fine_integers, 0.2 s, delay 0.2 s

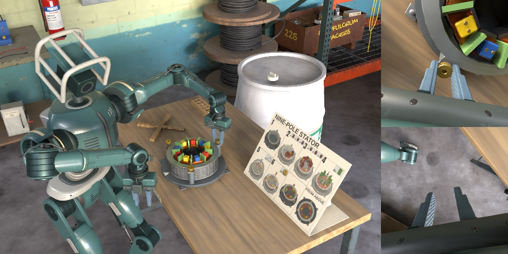R 387 -107 148, 0 1 -100, 90 44 0, 34. L 391 422 96, 1 -1 -100, -100 4 -1, 24. Base. Camera 1156 -909 1130, -48 70 -53, 84 54 -5
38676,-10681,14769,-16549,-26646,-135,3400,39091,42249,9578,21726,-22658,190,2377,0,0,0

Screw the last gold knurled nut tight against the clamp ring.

38665,-10669,14779,-16551,-26640,-140,3400,39099,42260,9591,8715,-30302,173,0,1,2,1
